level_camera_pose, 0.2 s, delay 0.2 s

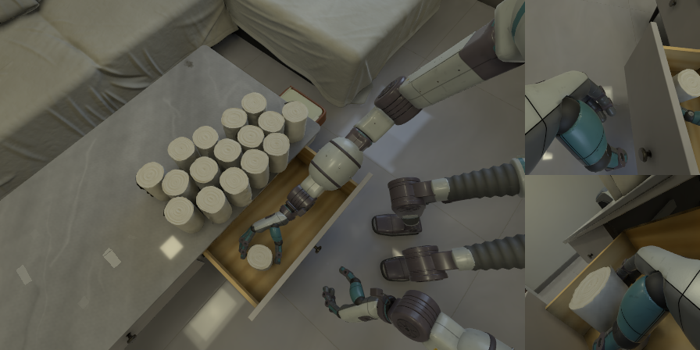R -43 990 103, -16 37 -91, -99 -1 16, 100, tips 21 -2 153, 30 119 155, 6 118 154. L 196 915 16, -24 70 68, 52 -50 70, 60, tips 21 -17 153, 30 -98 154, 6 -98 154. Camera 1317, -3 92 39, 100 4 0
R489748276484537409401499516100t500500500i500500500m500500500 L549729254476570568552450570060t500500500i500500500m500500500

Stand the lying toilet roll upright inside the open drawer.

R490742277484537409401499516102t501499500i500501500m500501500 Lt501500499
